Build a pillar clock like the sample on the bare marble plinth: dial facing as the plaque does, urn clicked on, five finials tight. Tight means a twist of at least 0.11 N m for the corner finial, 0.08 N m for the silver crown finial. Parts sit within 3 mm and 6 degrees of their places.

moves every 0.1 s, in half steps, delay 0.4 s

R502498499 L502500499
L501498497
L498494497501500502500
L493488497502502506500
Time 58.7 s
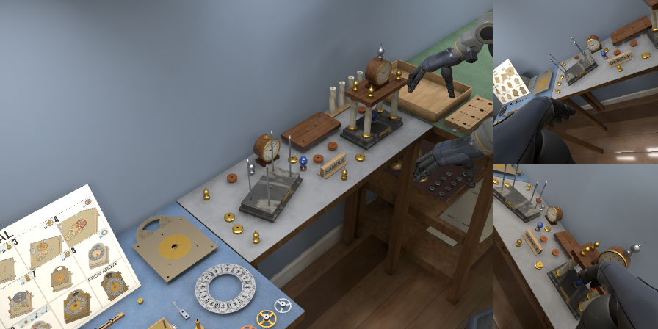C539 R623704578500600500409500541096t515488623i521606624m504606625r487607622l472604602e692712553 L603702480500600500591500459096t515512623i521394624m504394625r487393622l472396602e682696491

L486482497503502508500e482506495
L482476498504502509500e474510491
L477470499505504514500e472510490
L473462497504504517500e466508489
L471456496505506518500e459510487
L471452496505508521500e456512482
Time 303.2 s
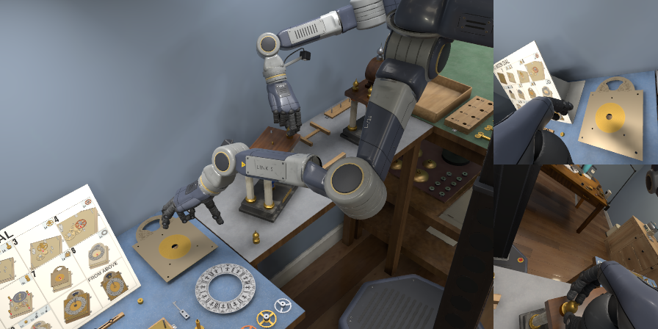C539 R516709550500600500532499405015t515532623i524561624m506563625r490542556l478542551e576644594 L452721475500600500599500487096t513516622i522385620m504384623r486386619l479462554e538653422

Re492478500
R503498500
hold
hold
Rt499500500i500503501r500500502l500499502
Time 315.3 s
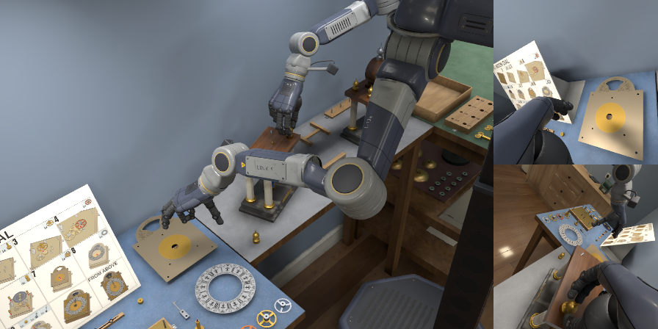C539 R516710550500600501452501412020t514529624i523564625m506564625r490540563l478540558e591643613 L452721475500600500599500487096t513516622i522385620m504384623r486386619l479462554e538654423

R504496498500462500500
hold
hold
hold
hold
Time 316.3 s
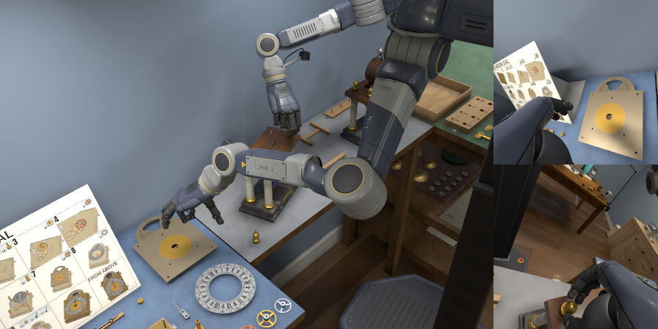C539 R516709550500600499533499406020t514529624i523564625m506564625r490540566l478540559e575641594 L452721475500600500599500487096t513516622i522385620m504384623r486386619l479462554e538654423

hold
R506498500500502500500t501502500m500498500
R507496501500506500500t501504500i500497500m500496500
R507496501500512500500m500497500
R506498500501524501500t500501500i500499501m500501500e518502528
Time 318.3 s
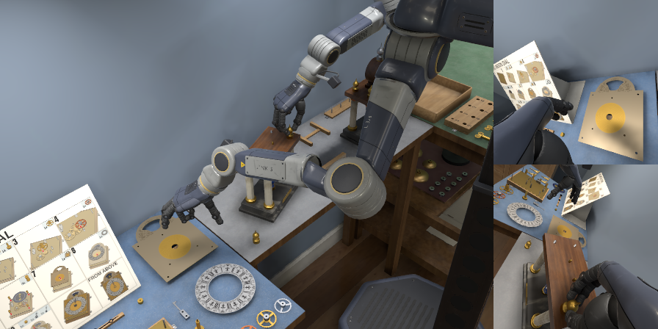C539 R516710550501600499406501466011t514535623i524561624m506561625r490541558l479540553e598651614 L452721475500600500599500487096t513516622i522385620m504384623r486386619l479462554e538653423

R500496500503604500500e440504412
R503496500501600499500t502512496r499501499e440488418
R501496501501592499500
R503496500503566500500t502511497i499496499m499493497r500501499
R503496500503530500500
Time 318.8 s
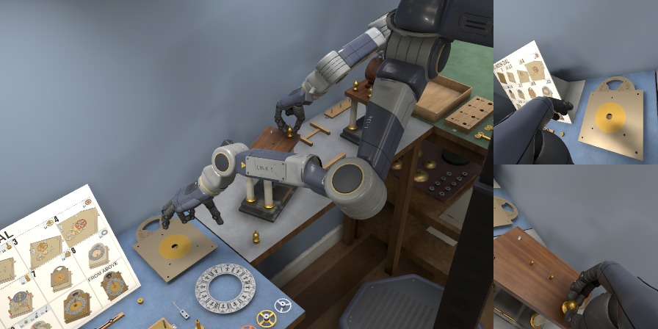C539 R516710550500600499417501555011t514535624i524561624m507560625r490542557l478541552e590663596 L452721475500600500599500487096t513516622i522385620m504384623r486386619l479462554e538654423

hold
R504496501t503510497
R504496501500500500500t502509497i499497499m500494497
Rt502508498m500495498
R503498500500494500500t501504499i500499500m500497499
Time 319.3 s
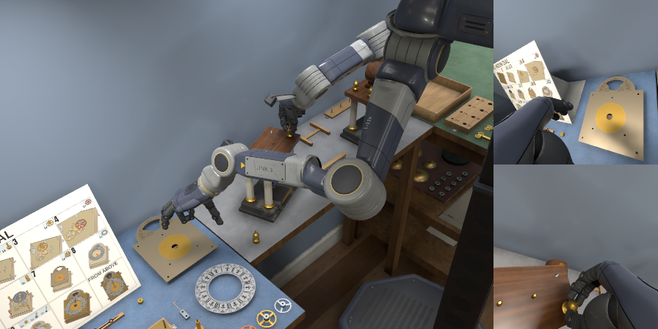C539 R516710549500600500470500595011t514534624i524561624m506560625r490543556l478542551e580661579 L452721475500600500599500487096t513516622i522385620m504384623r486386619l479462554e538654423

R503498500500484500500t500501500i501500500m499500500
R501498501500458500500t500499500i500501500m500502500e512498538
R501498501500424500500t500498500i500502500m500503500
R501498501500404500500e545500584
R504500501500398500500i500499500
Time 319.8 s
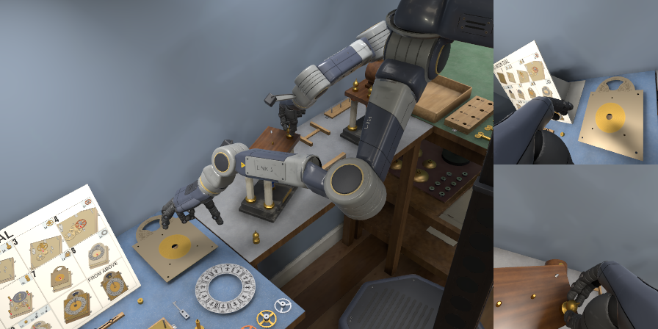C539 R516710550500600500468500595012t515534624i523561625m506560625r490543556l478542551e580661579 L452721475500600500599500487096t513516622i522385620m504384623r486386619l479462554e538654423

R507500501500398500500e553486584
R506500500499398501500
R503498500499400501500t499499500i500501500r500499501l500499501e534460569
R504498501499406499500m500501500r500500503l500500503
R503498503499414499500t500498500r500499503l500500503
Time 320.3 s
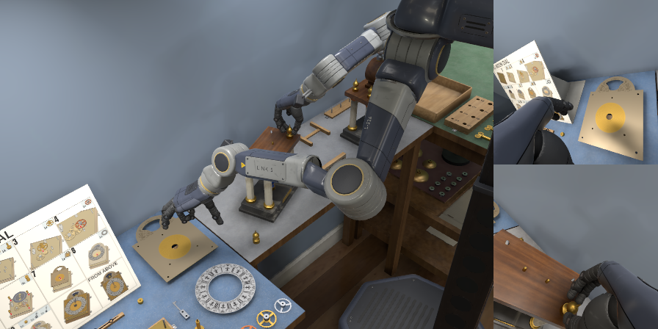C539 R516710550500600500414500552017t515531624i524563625m506563625r490543556l478542551e589661597 L452721475500600500599500487096t513516622i522385620m504384623r486386619l479462554e538654423

R501498501497424500500i500501500l500500503
R500498503497432500500r500500502
R500498503499434501500r500500502l501498503
R501498501499432501500l501498503
R501498501499430499500i500501500r500500502l501499503
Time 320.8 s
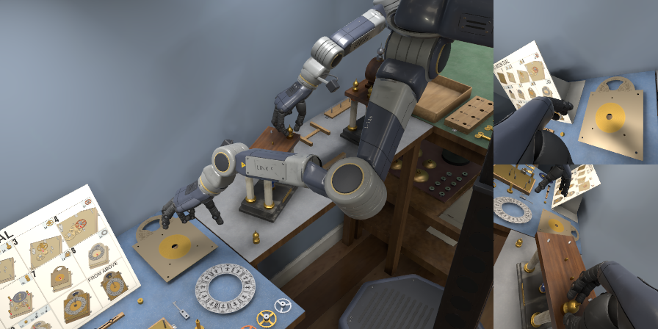C539 R517710550501600501407501464018t515530624i524563625m506564625r490542558l478541554e597650614 L452721475500600500599500487096t513516622i522385620m504384623r486386619l479462554e538654423

R501498499499426499500r500500502
R501498499499416501500l500500502e448496453
R503498500499406501500r500500502
R503498500499408501500
R503498500500420500500r500500502
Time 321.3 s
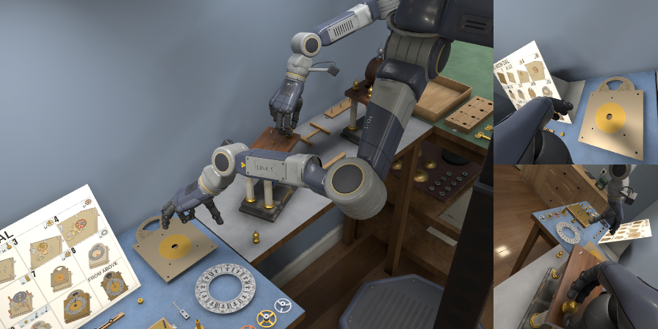C539 R516710550501600501448501415020t515529624i524564625m506564625r490542561l478539558e593647613 L452721475500600500599500487096t513516622i522385620m504384623r486386619l479462554e538654423

R503496500501452501500l501500500
Rr500499501
R506500503500498500500r500499501
hold
Rr500499501
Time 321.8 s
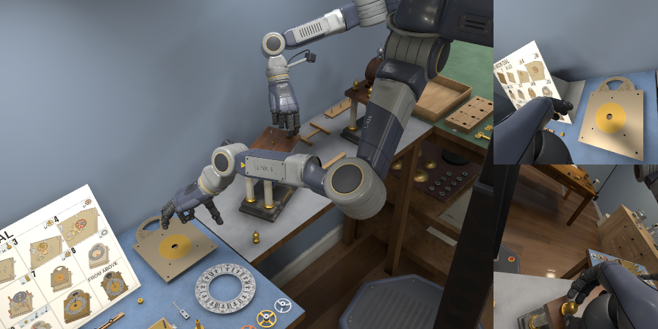C539 R516710550500600500526499403020t515529624i524565625m506564625r490542564l478539560e577643596 L452721475500600500599500487096t513516622i522385620m504384623r486386619l479462554e538653423

Rt500504500i500498500m500497500
R503500500501502501500i500497500
R504500501501506501500
R504500501500512500500t500502499i500501500m500500499e505498513
R504500501500524500500t500507498i499500500m500498499r500501498l500500498
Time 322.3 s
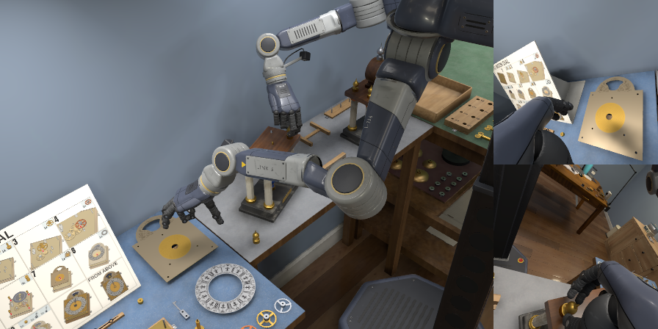C539 R516710550500600499533499406020t515529624i524565625m506564625r490540566l479539560e575643594 L452721475500600500599500487096t513516622i522385620m504384623r486386619l479462554e538653423

R504498501500554500500t501512496i499497499m500496498r500500497l500500497
R504498501500584500500t501514495i499495498m500495498r500500497l501500497e564522569
R506498500500594500500t502513496i499494498m500494498r500500497l501500497
R507496498499592501500r500500497e558504556
R506496497499584501500r500500497l500500498
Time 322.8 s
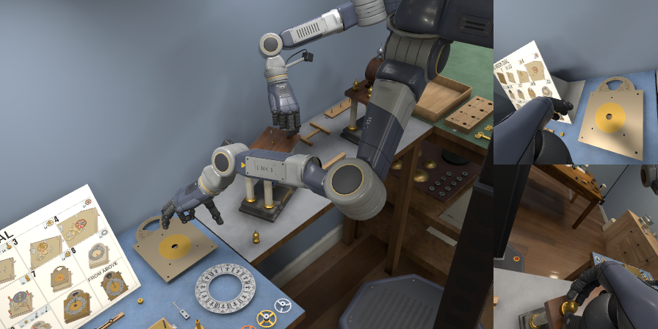C539 R516710550500600500523500403015t515532624i524563625m506561624r490540566l479539559e577643598 L452721475500600500599500487096t513516622i522385620m504384623r486386619l479462554e538654422

R506498497499574501500r500500497l500500498e529496527
R504496496499554501500l500500498e520510510
R503496497499526501500r499501497l500501498
hold
hold
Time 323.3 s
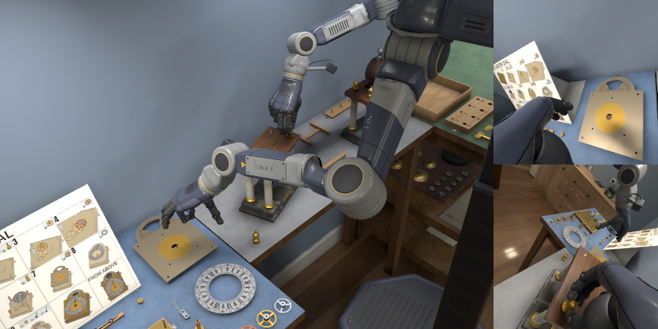C539 R516710550500600500445501417011t514535623i523562624m506560624r491540561l479539555e593646614 L452721475500600500599500487096t513516622i522385620m504384623r486386619l479462554e538654422

R503496497500518500500t504515495i499494498m500494497r500501499l500501499
R504496496500536500500t504517494i499493498m500493497
R504496496500542500500t505518494i499492498m500492497r500501499l500501499
R504496496500542500500r500501499
R504496496500538500500
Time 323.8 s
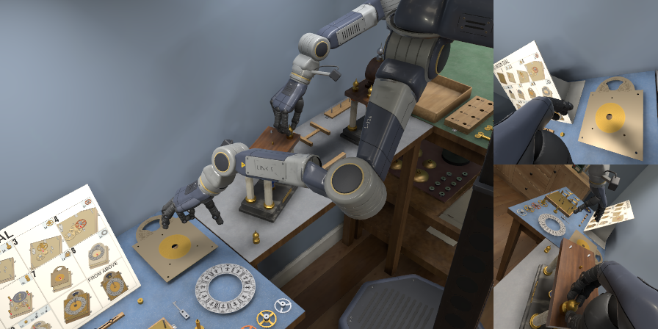C539 R516710550500600500426500433011t514534623i523561624m506560624r490541557l479540552e596647615 L452721475500600500599500487096t513516622i522385620m504384623r486386619l479462554e538654422

R504498496501532501500
R503498497501520501500
hold
hold
R503496497500518500500
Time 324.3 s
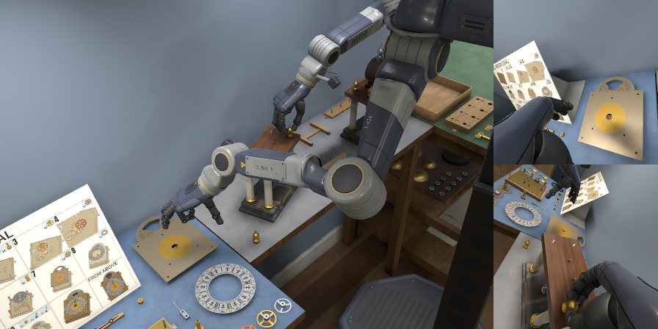C539 R516710550500600499407500464010t514535623i523561625m506560625r490542556l478542551e597650614 L452721475500600500599500487096t513516622i522385620m504384623r486386619l479462554e538654422

R501496496500536500500
R503498494500542500500e489520476
R504496496500542500500
R503496497500538500500
R501498496501532501500
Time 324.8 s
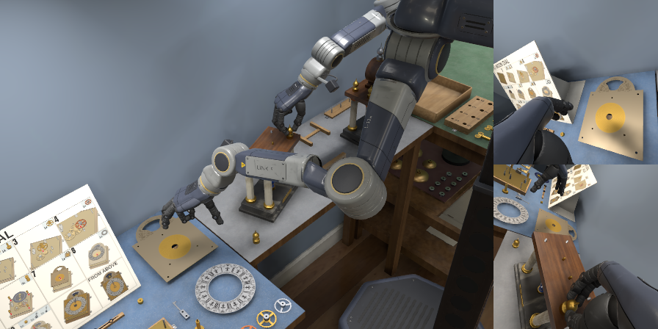C539 R516710550500600500403500477010t514535624i523561625m506559624r490542556l478542551e598653612 L452721475500600500599500487096t513516622i522385620m504384623r486386619l479462554e538654422

R503496497501520501500
R503496497
hold
R503496497500500500500
R503496497500504500500
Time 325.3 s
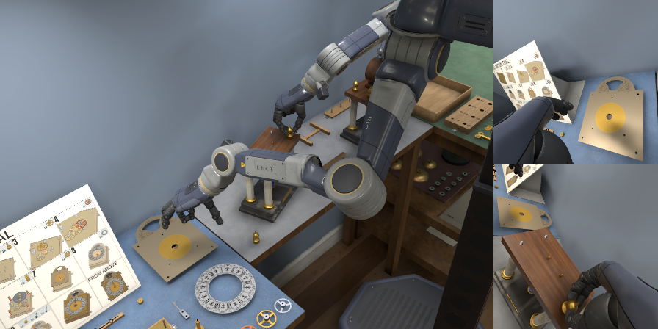C539 R516710550500600500401500514010t514535624i523561625m506559625r490542556l478542551e596659606 L452721475500600500599500487096t513516622i522385620m504384623r486386619l479462554e538654422

R501498496500518500500
R501498496500534500500e480504474
R501496496500540500500t506518493m499491495r500501500
R501498496500542500500
R501498496500540500500
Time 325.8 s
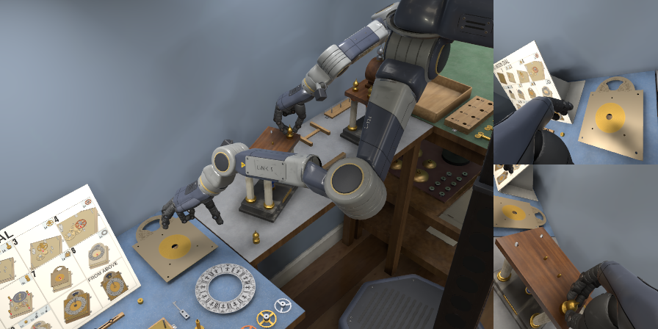C539 R516710550500600500402500518010t514535624i523561625m506560625r490542556l478542551e595659605 L452721475500600500599500487096t513516622i522385620m504384623r486386619l479462554e538654422

R501496496501534501500
R503496497501520501500
hold
hold
R500496497500518500500
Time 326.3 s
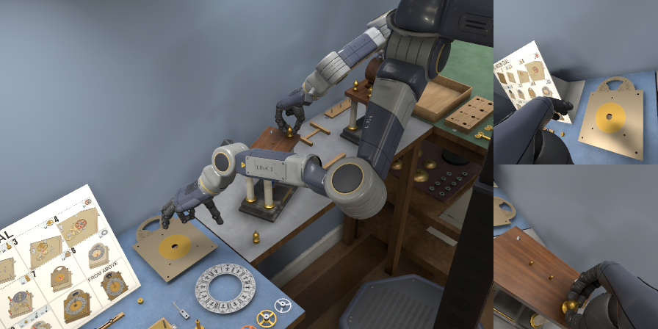C539 R516710550500600499414500551010t514535623i523561625m505559624r490543556l478542551e590662597 L452721475500600500599500487096t513516622i522385620m504384623r486386619l479462554e538654423

R500496497500536500500e473494467
R500496497501542499500
R500496497501542499500
R500496497500538500500
R500496497500532500500
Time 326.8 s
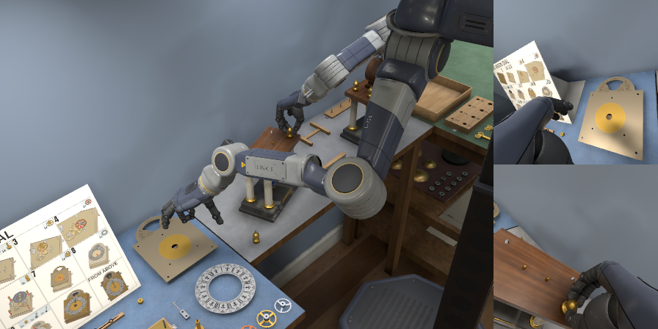C539 R516710550500600499422500563010t514535623i523561625m505559624r490543556l478542551e588663593 L452721475500600500599500487096t513516622i522385620m504384623r486386619l479462554e538654423

R501496499500520500500
Rt507517494i499491497m500492497
hold
hold
R500496500501490501500t503508497i499495498m500496498
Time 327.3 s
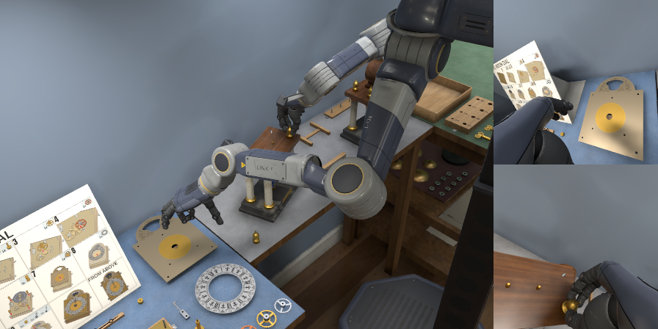C539 R516710549500600500450501586010t514536623i523561625m505559624r490543556l478542551e583662584 L452721475500600500599500487096t513516622i522385620m504384623r486386619l479462554e538653423

R500496503501472501500t499500500i499500500m500500499
R500496503500442500500t500499500i500502500m500502500e524498554
R500498503500414500500t500498500i500503500m500503500
R503498503500402500500e549488583
R504498504500400500500i499500500
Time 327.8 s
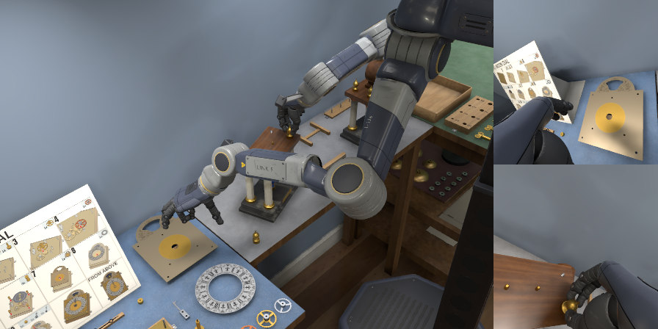C539 R516710550500600500447500585010t514535623i524561625m505559624r490543556l478542551e583662584 L452721475500600500599500487096t513516622i522385620m504384623r486386619l479462554e538653423

R503500503500400500500i500499500e541470573
R503500503500402500500t499501499
R503498503500410500500e512450552
R500498503499420501500
R500498503499426501500
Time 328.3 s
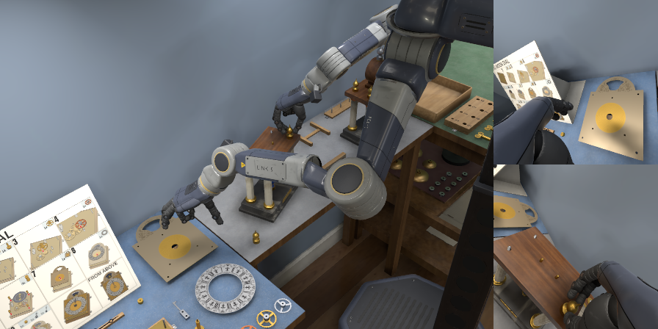C539 R516710550501600500402501518016t515532624i523564625m505562624r490543556l478542551e594660603 L452721475500600500599500487096t513516622i522385620m504384623r486386619l479462554e538653423

R502498504500430500500t500501500
R499498504500432500500
R499498501499430501500
R501498501499424501500
R503498500499420499500
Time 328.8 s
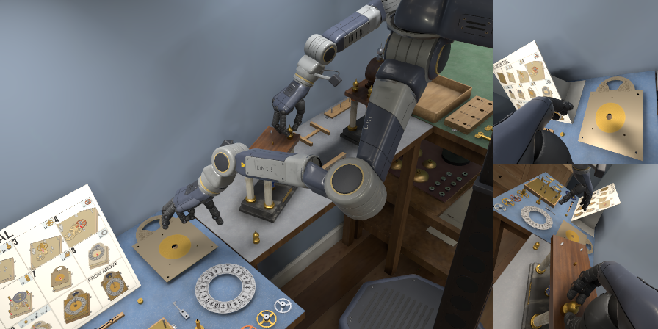C539 R516710550500600501418501443016t514532623i524563625m505562624r490543556l478542551e596648615 L452721475500600500599500487096t513516622i522385620m504384623r486386619l479462554e538654422

R501498499499420499500e445492450
R501498499499424501500
R501498499499450501500
R504498498
hold
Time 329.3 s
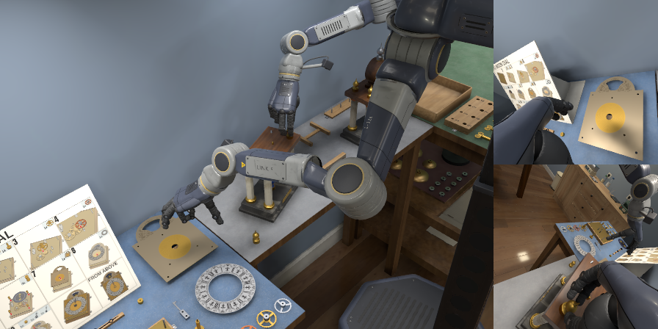C539 R516710550501600500475500403016t514532623i524563625m505562624r490543556l478542551e590647609 L452721475500600500599500487096t513516622i522385620m504384623r486386619l479462554e538654422

hold
Rt500503500
hold
Rt501498501i500497501m501498501r500497510l501498509
R506500500501502501500
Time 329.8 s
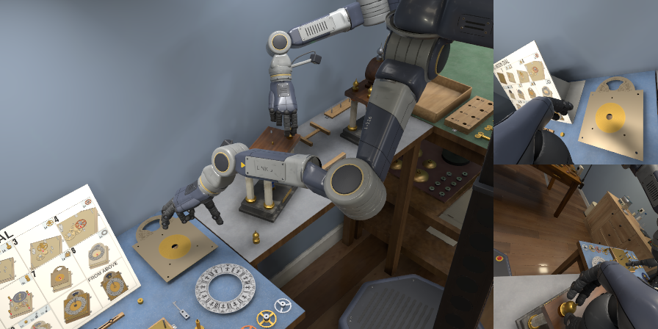C539 R516710550500600499504499400017t514531624i524563625m505562624r490543556l478542551e582646602 L452721475500600500599500487096t513516622i522385620m504384623r486386619l479462554e538654422

R507500501501506501500i500496500m501497501
R506500503500512500500t501499500i500494499m500496500
R504500501500524500500i500494500m500495500
R503500503500540500500t501502500i500498500m500499500e527502527
R503498503500550500500t501509498i499498498m500497498r500500499l500500499
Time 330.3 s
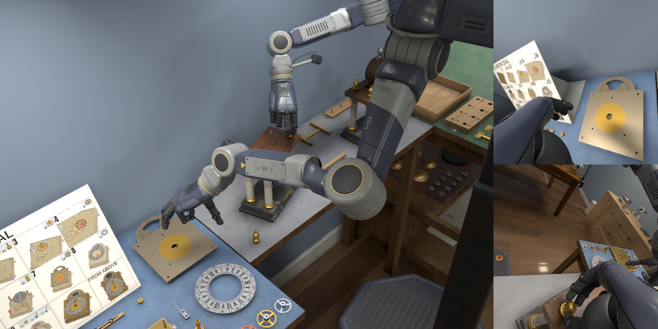C539 R516710550500600500503500400016t514530624i524561626m506561625r490540565l479539559e582646602 L452721475500600500599500487096t513516622i522385620m504384623r486386619l479462554e538654422

R503500506500554500500t501517495i498495497m500494496r500500497l500500497
R503498503500552500500t502518495i498492497m499492496
R501498501499548501500t502513496i498493497r500500497l501500497e521492525
R501498501499536501500t504514496i498492497m499490496r500500497l501501498
R501496501500518500500t505515495r500500497l501500498
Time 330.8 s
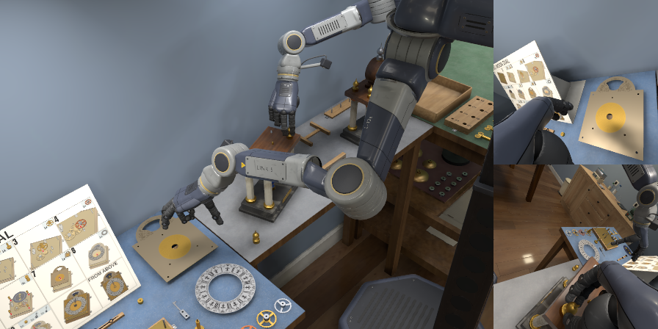C539 R516710550500600500470500405012t515531624i524558625m506559625r490540566l479540559e588647608 L452721475500600500599500487096t513516622i522385620m504384623r486386619l479462554e538653423

Rt506517494i498492497m500489495r500500497l500500498
Rt506518494i498491497r500500497l500500498
Rl500500498
R501498501501508501500r500501498l500501498
R501498501501526501500
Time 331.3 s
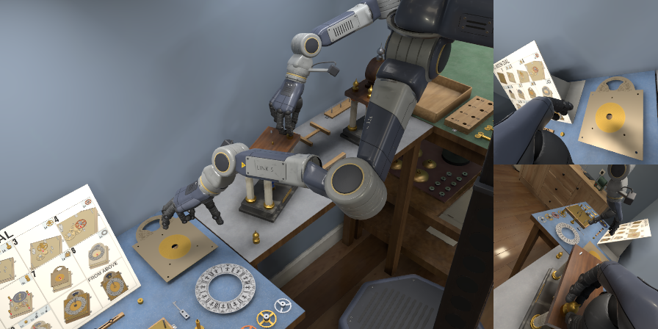C539 R516710550500600500442500419010t513533624i524557625m506560625r490540561l479540555e594646614 L452721475500600500599500487096t513516622i522385620m504384623r486386619l479462554e538654423

R502498504500538500500
R502498504500542500500t506518494r499501499l500501499
R502498504500542500500
R503498503500538500500
R503498503500528500500t507518494r500501499l500500499e500502500
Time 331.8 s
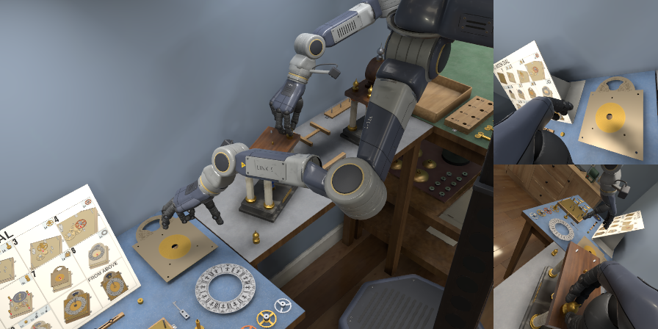C539 R516710550500600500432500427010t513533624i524557625m506559625r491541558l479541552e594645615 L452721475500600500599500487096t513516622i522385620m504384623r486386619l479462554e538653423

R503498503500514500500
hold
hold
R502498504500520500500
R502498504500538500500
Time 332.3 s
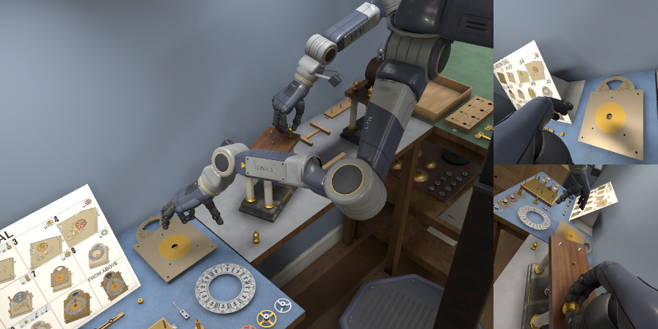C539 R516710550500600499413500451010t513533624i524557625m506559625r490542556l478542551e595645616 L452721475500600500599500487096t513516622i522385620m504384623r486386619l479462554e538654423

R502498504501542501500
R502498504501542501500
R502498504500540500500t509518494r500501500e493520480
R502498504501536499500
R502498504501522499500
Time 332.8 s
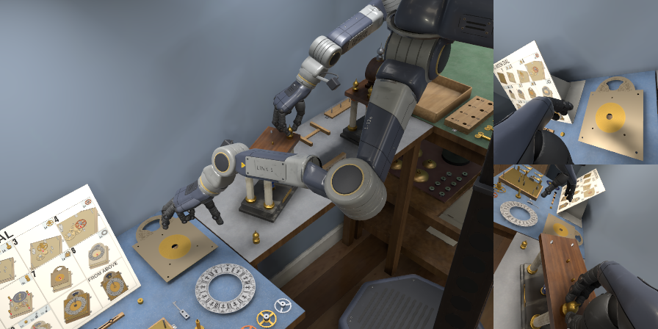C539 R516710550500600499405500468010t513533624i524557625m506559625r490542556l478542551e596647615 L452721475500600500599500487096t513516622i522385620m504384623r486386619l479462554e538654423

hold
hold
R505498507500520500500
R503498508500538500500
R503498508503542500500
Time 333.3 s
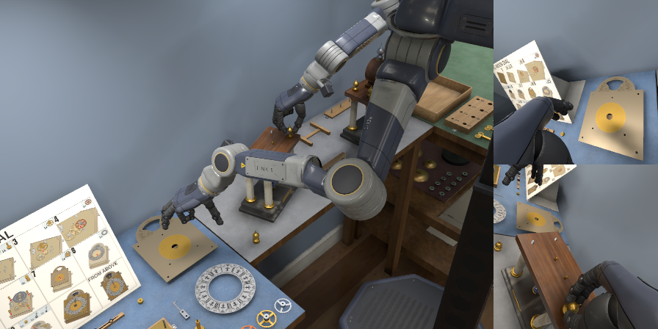C539 R516710550500600499400500495009t515533624i524556625m506559625r490543556l478542551e595653611 L452721475500600500599500487096t513516622i522385620m504384623r486386619l479462554e538654423

R503498508503542500500e480510471
R503498508501542499500t505517494m499488495e479506473
R503498508501536499500e480508474
R506498508501522499500e488504484
Rt504519493i498492497m500486493
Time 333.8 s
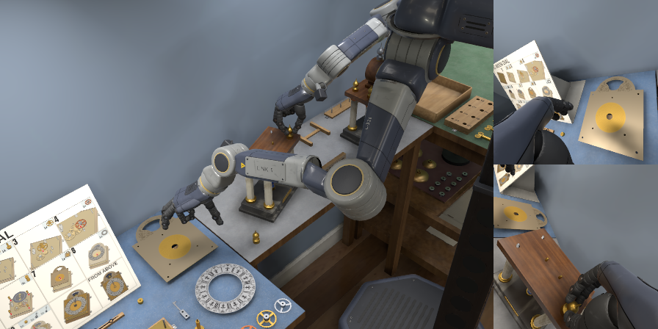C539 R516710549499600499402500520009t515534624i524556625m506560625r490543556l478542551e594656607 L452721475500600500599500487096t513516622i522385620m504384623r486386619l479462554e538654423

hold
R506498511
R506498508501500499500t501513496i499495498m500489495
R506498508501490499500t500504499i499498500m500496499
R506498505501476499500t500499500i500501500m500501500
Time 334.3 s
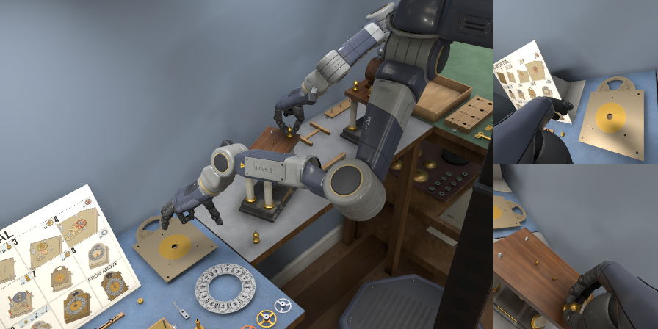C539 R516710549500600499408500539007t518535624i524554625m506560626r490543556l478542551e591658602 L451721475500600500599500487096t513516622i522385620m504384623r486386619l479462554e538653423

R506500505501448499500t500498500i500502500m500502500e519482536
R506500505500420500500t499497500i500503500m500503500e525466553
R506500503500410500500t499497500i500503500m500504500e518452554
R504500501500412500500i499502499
R504500501500420500500t499500500
R503500500500430500500t500501500i499499499
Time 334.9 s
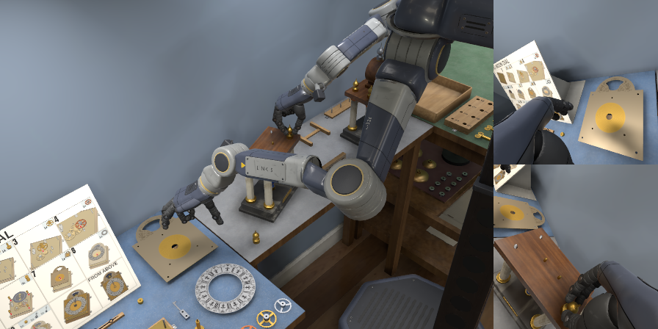C539 R516710550500600500401500511012t519532624i524557625m506562626r490543556l478542551e593656606 L452721475500600500599500487096t513516622i522385620m504384623r486386619l479462554e538654423

R503498500500436500500
R503498500497436500500i500497499
R503498500497434500500
R504498498500430500500
R504498498500420500500e460508458
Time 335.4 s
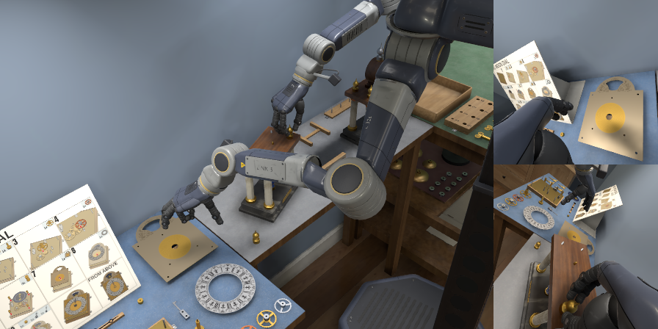C539 R516710550500600501419501441018t518531624i524561625m506565626r490543556l478542551e594643616 L452721475500600500599500487096t513516622i522385620m504384623r486386619l479462554e538654423

R503498500499414499500i499497500
R501498499497418500500
R501498499499432501500
R503498500500462503500i499497499
R504498501
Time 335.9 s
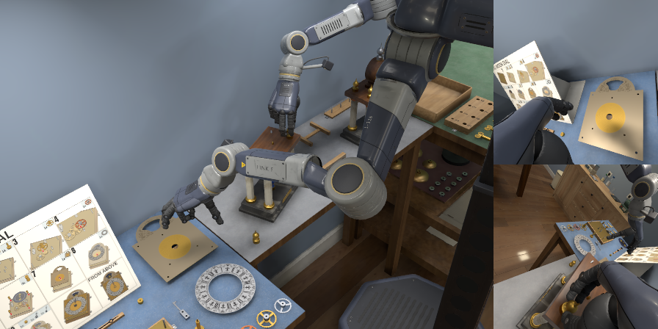C539 R516710550500600501475501403017t518531624i524560624m506565626r490543556l478542551e589645610 L452721475500600500599500487096t513516622i522385620m504384623r486386619l479462554e538654423

Rt499501499
Rt499502499i500497499
Rt499502499
Rt497499500i501500500m501497499r500498505l500498504
Rt497498500i500501500m501494499r500497510l501497509
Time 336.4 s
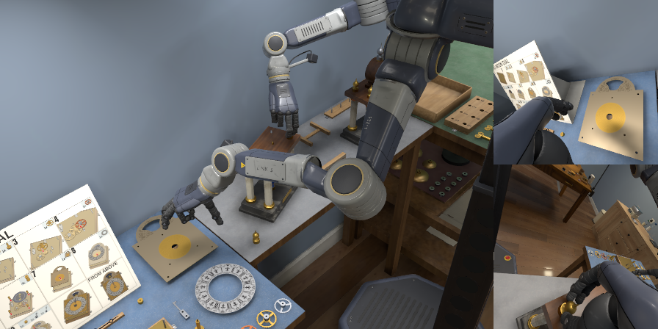C539 R516710550500600499515500401017t519530624i523560625m506565626r490543556l478542551e579644600 L452721475500600500599500487096t513516622i522385620m504384623r486386619l479462554e538654423

R504498501500504500500t498498501i500502501l501498508e497492503
R504498501500510500500m500495500e500494508
R504498501500514500500m500496500
R506498503500528500500m500495500
R504500501500544500500t500507499i499496499m499498499
